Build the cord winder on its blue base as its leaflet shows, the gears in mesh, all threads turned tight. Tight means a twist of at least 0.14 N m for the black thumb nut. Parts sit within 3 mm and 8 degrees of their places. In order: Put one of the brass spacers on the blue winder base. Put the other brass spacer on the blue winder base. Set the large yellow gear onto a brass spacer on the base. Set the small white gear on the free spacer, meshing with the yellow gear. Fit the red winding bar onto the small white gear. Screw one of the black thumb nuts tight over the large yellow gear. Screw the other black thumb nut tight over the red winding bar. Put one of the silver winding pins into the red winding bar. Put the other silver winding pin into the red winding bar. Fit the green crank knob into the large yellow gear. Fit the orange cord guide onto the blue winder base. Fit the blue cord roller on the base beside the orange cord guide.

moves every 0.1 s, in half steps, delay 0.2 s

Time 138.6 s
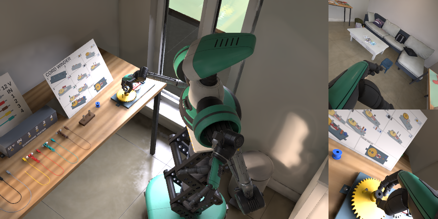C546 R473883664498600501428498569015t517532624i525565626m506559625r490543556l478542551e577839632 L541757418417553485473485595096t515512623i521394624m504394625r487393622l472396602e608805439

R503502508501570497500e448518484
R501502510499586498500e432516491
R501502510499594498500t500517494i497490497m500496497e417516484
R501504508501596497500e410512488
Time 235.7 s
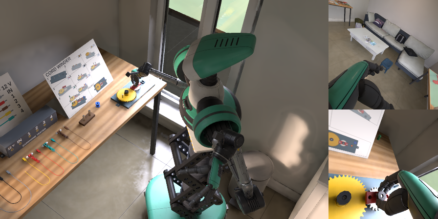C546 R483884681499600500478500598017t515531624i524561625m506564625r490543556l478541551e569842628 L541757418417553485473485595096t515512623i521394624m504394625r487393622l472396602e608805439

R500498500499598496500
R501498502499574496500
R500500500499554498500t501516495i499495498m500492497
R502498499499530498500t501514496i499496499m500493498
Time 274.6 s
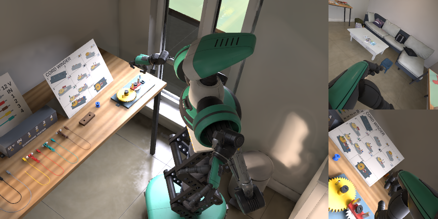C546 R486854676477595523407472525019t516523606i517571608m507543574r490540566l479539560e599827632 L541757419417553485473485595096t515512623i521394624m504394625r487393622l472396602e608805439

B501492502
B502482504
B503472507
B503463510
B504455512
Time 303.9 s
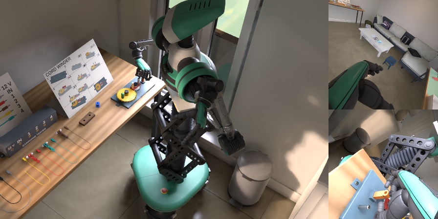C546 R496887696487593465584491446023t517521606i516574608m506543576r490541565l478539559e556815721 L535757480419553475462485591096t515512623i521394624m504394625r487393622l472396602e599805508

R500456498m500500497
R498452498502502500500
R483448489509508502500
R465446470517518505500
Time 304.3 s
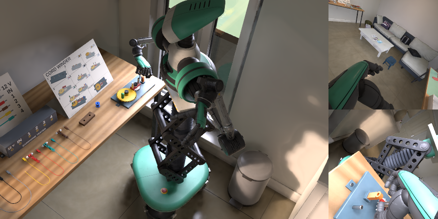C546 R495879696487593466583492445023t517521606i516574608m506544575r490540566l478539560e558813721 L535757480419553475462485591096t515512623i521394624m504394625r487393622l472396602e599805508

R438456447524530505500m500500499
R416474429526542509500
R402490420522546510500
R396500419516548509500
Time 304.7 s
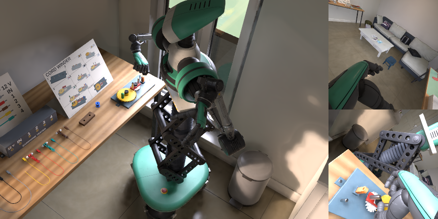C546 R485871687478596484572504431023t517521606i516574608m506544574r490540566l479539560e556816721 L535757480419553475462485591096t515512623i521394624m504394625r487393622l472396602e599805508

R394502420506546507500
R394504420497546505500
R394504420491544504500e425556462
R394504422484544503500e428556449
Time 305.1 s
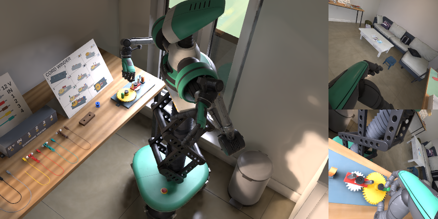C546 R464872671472596499546513412023t517521606i516574608m506544574r490540566l479539560e542825718 L535757480419553475462485591096t515512623i521394624m504394625r487393622l472396602e599805508

R394506422480542502500e433552442
R395510423478542502500e436546437
R400524429478540500500e446542434
R412548436478534500500e457536431
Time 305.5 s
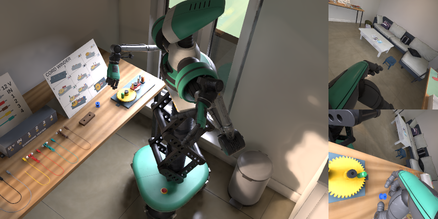C546 R443873655471596498518503402023t517521606i516574608m506544574r490540566l479539560e527835707 L535757480419553475462485591096t515512623i521394624m504394625r487393622l472396602e599805508

R435568452482524502500
R466578472490514502500
R488568490
R498552498498502502500
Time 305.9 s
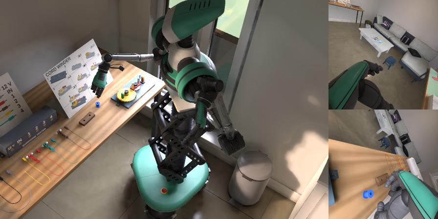C546 R430882645471595492500492400023t517521606i516574608m506544574r490540566l479539560e521841696 L535757480419553475462485591096t515512623i521394624m504394625r487393622l472396602e599805508

R500530502
R502514500
hold
hold
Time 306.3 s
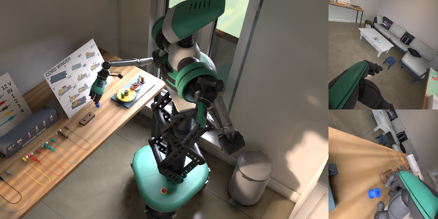C546 R429891644470595492498491400023t517521606i516574608m506544574r490540566l479539560e521842694 L535757480419553475462485591096t515512623i521394624m504394625r487393622l472396602e599805508

hold
R503508495
R504518489
R504526489
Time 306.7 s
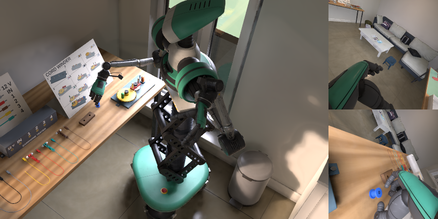C546 R430892644470595492498491400023t517521606i516574608m506544574r490540566l479539560e521842694 L535757480419553475462485591096t515512623i521394624m504394625r487393622l472396602e599805508

R501526494
R502524498
R500520498
R500514500
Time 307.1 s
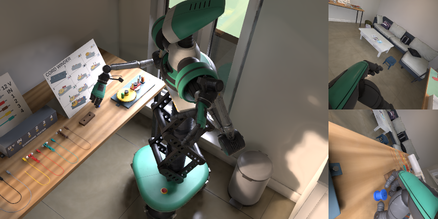C546 R430897642470595492498491400023t517521606i516574608m506544574r490540566l479539560e521842692 L535757480419553475462485591096t515512623i521394624m504394625r487393622l472396602e599805508

hold
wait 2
Rt501505500i501495500
hold
Rt500504500i501494500
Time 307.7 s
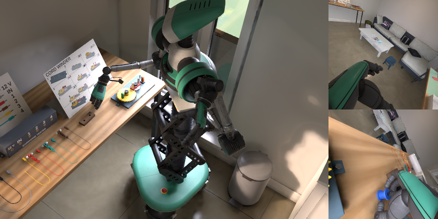C546 R430899642470595492499491400022t517522606i517572608m506544574r490540566l479539560e521842692 L535757480419553475462485591096t515512623i521394624m504394625r487393622l472396602e599805508

Ri501495500
Rt500501500i501495500
Rt500502500i500494500
Rt500503500i500495500
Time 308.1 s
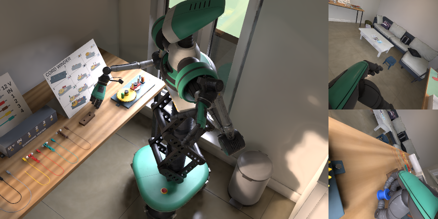C546 R430899642470595492498491400014t517526606i518565608m506544574r490540566l479539560e521842692 L535757480419553475462485591096t515512623i521394624m504394625r487393622l472396602e599805508

Rt500504500i500494500
Rt500504500i500494500
Rt500504500i501494500
Rt500501499i500498498
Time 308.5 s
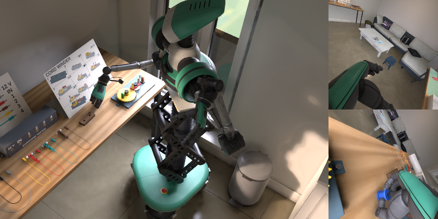C546 R430899642470595492498491400007t517530607i518559609m506544574r490540566l479539560e521842692 L535757480419553475462485591096t515512623i521394624m504394625r487393622l472396602e599805508

Rt501504497i501495496m500500498r500501498l500500498
Rt501507496i501493495m500500497r500500497l501500497
Rm500500497r500500497
Rm500500497r500500497l501501497
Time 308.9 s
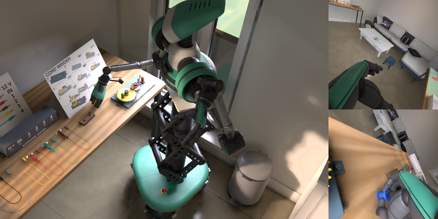C546 R430899642470595492498491400006t518531606i518559608m506544573r490540565l478539559e521842692 L535757480419553475462485591096t515512623i521394624m504394625r487393622l472396602e599805508

Rt500502498i501495497m500500497r500500497
Rt500500498i501496498m500500497r500500497l500500498
Rm500500497r500500497l500500498
Rm500500497r500501498
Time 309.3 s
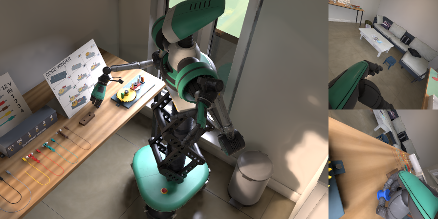C546 R430899642470595492499491400006t518531606i518559608m506544568r490540560l479540555e521842692 L535757480419553475462485591096t515512623i521394624m504394625r487393622l472396602e599805508

Rt500501499m500501498l500501499
hold
R500498500t500502499r499501499l500501499
R500490500m500500499
